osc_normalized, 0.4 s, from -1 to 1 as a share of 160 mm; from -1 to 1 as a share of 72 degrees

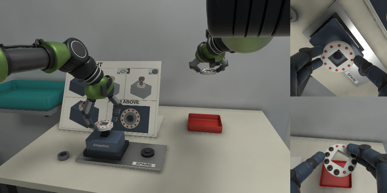R 766 -228 245, 80 1 -60, 11 -99 12, 44, tips 0 -32 145, 12 22 145, -12 36 147. L 536 95 117, 0 0 -100, 71 -71 0, 51, tips 0 34 145, 12 -34 147, -12 -34 147. Base. Camera -17 -187 419, 91 23 -34, 23 -97 -5

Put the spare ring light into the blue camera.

[0.000, 0.000, 0.000, 0.000, 0.000, 0.000, 0.54, 0.000, 0.000, 0.000, 0.000, 0.000, 0.000, 0.000, 0.000, 0.000, -0.010, 0.004, -0.115, 0.003, -0.003, -0.006, 0.43, 0.000, 0.000, 0.000, 0.000, 0.000, 0.000, 0.000, 0.000, 0.000, 0.000, 0.000, 0.000]
